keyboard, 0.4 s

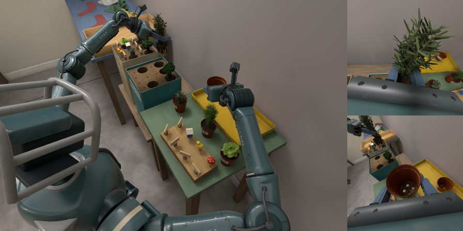R 134 498 569, -15 51 85, 99 2 16, 66. L -81 475 932, 82 54 19, 24 -2 -97, 28. Base. Camera 770, -4 75 66, 100 5 0

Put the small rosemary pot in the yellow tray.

R> d91 s5 q2 x5 L> a3 f65 w23 q3 x3
